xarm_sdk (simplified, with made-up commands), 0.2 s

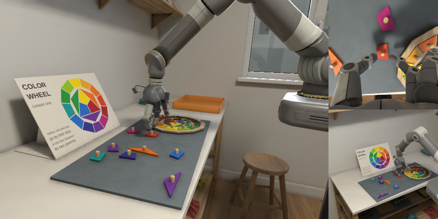R 641 204 67, 9 -3 -100, 20 -98 5, 32, tips 0 -29 176, 30 119 162, 0 26 178, -30 120 162. Camera 121 934 341, 52 -82 -23, -84 -54 4
arm.set_servo_cartesian([640.8, 203.5, 66.6, 177.2, -4.9, 11.9])
arm.set_gripper_position(177)
arm.move_thumb(0.0, -28.8, 176.2)
arm.move_index(30.3, 118.5, 162.4)
arm.move_middle(0.0, 26.3, 178.0)
arm.move_ring(-30.3, 119.6, 161.6)

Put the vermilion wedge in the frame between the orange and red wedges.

arm.set_servo_cartesian([641.2, 203.3, 64.6, 177.2, -4.9, 12.0])
arm.set_gripper_position(128)
arm.move_thumb(0.0, -23.3, 176.2)
arm.move_index(30.3, 124.5, 156.4)
arm.move_middle(0.0, 21.8, 178.0)
arm.move_ring(-30.3, 123.9, 158.1)
